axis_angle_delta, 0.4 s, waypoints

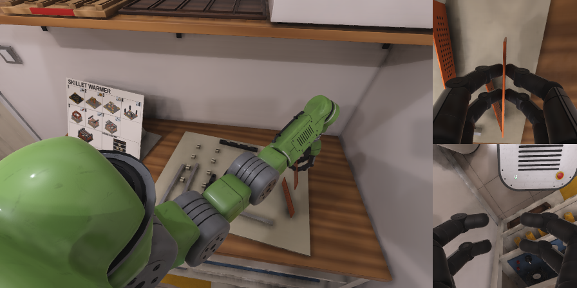R 173 -191 767, 0 0 -100, 0 100 0, 34, tips 19 -25 130, 18 25 131, -18 25 131, -18 -25 130. L 666 120 984, 0 0 -100, 43 -90 0, 0, tips 19 6 146, 18 -8 146, -18 -8 146, -18 6 146. Base. Head 39 46. Camera 96 50 1599, 54 44 -72, 63 -77 0

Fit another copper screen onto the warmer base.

right position: 0.0 0.0 0.0; thumb: 0.0 0.0 0.0; index: 0.0 0.0 0.0; middle: 0.0 0.0 0.0; ring: 0.0 0.0 0.0
left position: -2.5 13.0 6.8; rotation: 0.03 0.04 1.00 13.0; thumb: 0.0 -1.1 -0.5; index: 0.0 1.7 -0.8; middle: 0.0 1.6 -0.7; ring: 0.0 -1.5 -0.7
base: 0.0 0.0 0.0
head: -0.1 0.0
